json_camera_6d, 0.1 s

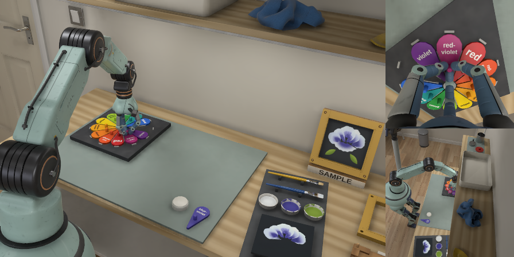R -258 11 1579, -1 89 46, -100 -1 -1, 7, tips 0 -12 145, 10 5 145, -10 5 145. Base. Camera 912, 1 -84 -54
{"arm": {"position": [-0.258, 0.011, 1.579], "rotation": [0.000, 0.465, -0.885, -1.000, -0.011, -0.005], "gripper": 0.007, "thumb": [0.000, -0.012, 0.145], "index": [0.010, 0.005, 0.145], "middle": [-0.010, 0.005, 0.145]}, "base": [0.000, 0.000, 0.000]}

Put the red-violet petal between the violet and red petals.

{"arm": {"position": [-0.258, 0.012, 1.579], "rotation": [0.000, 0.480, -0.877, -1.000, -0.020, -0.011], "gripper": 0.000, "thumb": [0.000, -0.007, 0.143], "index": [0.001, 0.000, 0.140], "middle": [-0.002, 0.000, 0.140]}, "base": [0.000, 0.000, 0.000]}
